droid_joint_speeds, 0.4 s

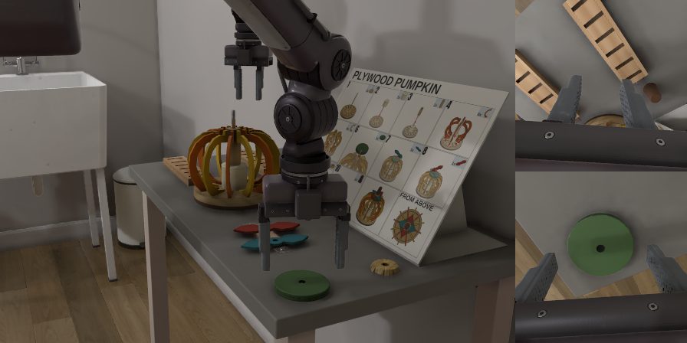R joints 90 79 -124 105 -56 -9 -134, 363 -409 805, 1 0 -100, 93 -38 0, 95. L joints 102 32 -117 75 -73 15 1, 575 229 943, 0 0 -100, 74 -67 0, 40. Torso joints 757. Base. Camera -16 -1044 1146, 42 87 -28, 90 -44 0

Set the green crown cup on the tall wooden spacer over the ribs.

[-0.20, -0.06, 0.09, -0.08, 0.10, -0.02, -0.02, 0.14, 0.00, 0.00, 0.00, 0.00, 0.00, 0.00, 0.00, 0.63, 0.000, 0.000, 0.000, 0.000]
